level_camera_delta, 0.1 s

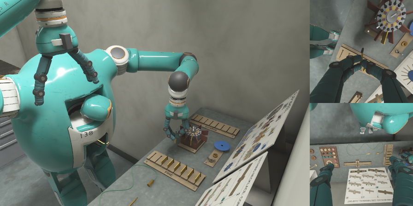R -217 224 493, 0 100 1, 61 -1 79, 126, tips 0 -75 146, 12 74 147, -12 74 147. L 69 541 707, -3 100 0, 98 3 -21, 0, tips 0 7 144, 12 -6 146, -12 -6 146. Base. Camera 660, -1 48 87, 100 2 0

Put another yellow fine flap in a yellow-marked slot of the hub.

R500499500500500500500 L548500517500467502500t500472480i500524486m500524486 B500500500
